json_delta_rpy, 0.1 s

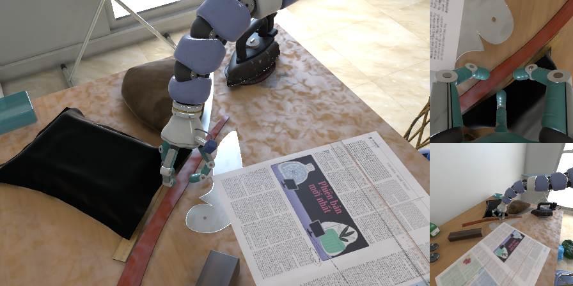R 876 -58 26, 35 30 -89, 90 -36 23, 45, tips 0 -31 133, 26 15 132, -26 15 132. Camera 1045 561 795, -27 -64 -72, -90 43 -5

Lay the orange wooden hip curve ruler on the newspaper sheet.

{"arm": {"position": {"x": -0.4, "y": -0.1, "z": -3.3}}}
